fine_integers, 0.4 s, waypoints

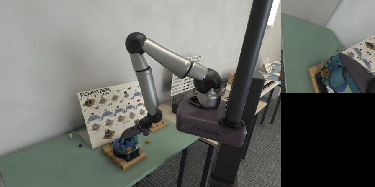R 379 115 109, 4 0 -100, 96 28 4, 30, tips 15 24 125, 24 69 126, 6 69 125, -10 40 66, -22 39 59. Base. Camera 17 857 732, 36 -86 -35, -91 -41 6
37933,11547,10910,18593,24900,382,3039,1520,2391,12465,2392,6935,12552,626,6925,12525,-977,4041,6582,-2176,3947,5943,0,0,0

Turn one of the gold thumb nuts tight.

37788,11572,10890,6156,30729,765,3137,1508,2399,12467,2392,6941,12550,623,6967,12524,-979,4039,6504,-2161,3949,5961,18,1,4
